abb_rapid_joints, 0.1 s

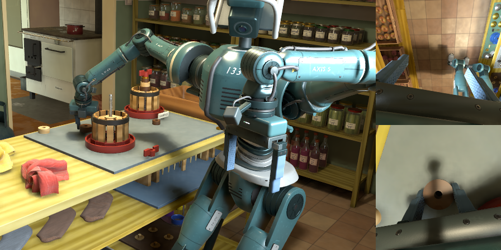R joints 30 103 -71 81 -92 59 116, 196 -720 839, -21 -27 -94, -77 63 -1, 51. L joints -20 117 26 96 115 -91 17, 410 429 1100, 0 0 -100, 0 -100 0, 110. Torso joints 389. Base. Camera 1024 998 1446, -60 -75 -29, -79 61 6
T_ROB_R: MoveAbsJ [29.6,102.6,-71.1,80.7,-92.0,59.1,115.7], vmax, fine, tool0;
T_ROB_R: g_MoveTo 51.0;
T_ROB_L: MoveAbsJ [-20.4,116.7,26.4,96.5,115.1,-90.7,17.5], vmax, fine, tool0;
T_ROB_L: g_MoveTo 110.0;
Set_torso [389.0];
Set_base [0.0,0.0,0.0];

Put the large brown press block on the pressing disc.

T_ROB_R: MoveAbsJ [33.5,107.6,-69.5,86.0,-91.0,65.0,117.2], vmax, fine, tool0;
T_ROB_R: g_MoveTo 41.0;
T_ROB_L: MoveAbsJ [-20.3,116.6,26.4,96.5,115.1,-90.8,17.4], vmax, fine, tool0;
Set_base [0.1,0.0,0.0];
